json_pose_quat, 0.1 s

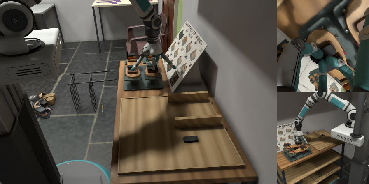R 596 220 903, 0 0 -100, 22 98 0, 10, tips 0 -13 132, 110 -36 132, 8 11 132, -8 11 133, -113 -37 129. Base. Camera 297 -762 1442, 17 81 -56, 97 -24 -4
{"arm": {"position": [0.596, 0.220, 0.903], "rotation": [0.000, -0.111, -0.994, 0.001], "gripper": 0.010, "thumb": [0.000, -0.013, 0.132], "index": [0.110, -0.036, 0.132], "middle": [0.008, 0.011, 0.132], "ring": [-0.008, 0.011, 0.133], "little": [-0.113, -0.037, 0.129]}, "base": [0.000, 0.000, 0.000]}

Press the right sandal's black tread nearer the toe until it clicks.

{"arm": {"position": [0.596, 0.220, 0.901], "rotation": [-0.001, -0.110, -0.994, 0.001], "index": [0.113, -0.037, 0.129], "middle": [0.008, 0.010, 0.132], "ring": [-0.007, 0.010, 0.132]}}
